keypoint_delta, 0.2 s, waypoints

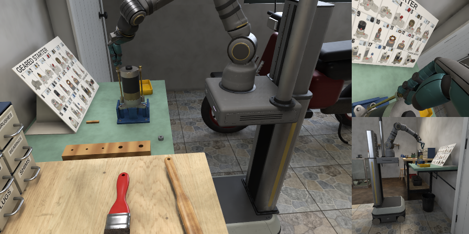R -216 319 890, 0 100 0, -71 0 71, 0, tips 13 40 100, 21 40 105, 4 32 100. Base. Camera 1379, 0 53 85, 100 0 0

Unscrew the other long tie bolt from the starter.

R512495503500501483500501517t497483503i503514503m498521506 B500500500
